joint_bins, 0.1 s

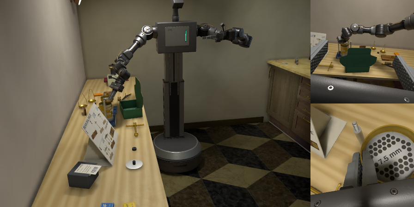R joints 41 42 -30 64 -35 -66 -81, 664 -591 1007, 40 -53 -75, -80 -60 0, 4. L joints 56 62 -39 120 -32 36 -105, 454 169 1387, 1 -100 -7, -99 -1 -13, 110. Torso joints 923. Base. Camera 2536 -420 1637, -93 8 -35, 10 99 -3

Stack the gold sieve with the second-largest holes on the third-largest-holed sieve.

130 128 125 122 131 133 125 0 128 128 128 128 128 128 128 255 128 128 128 128
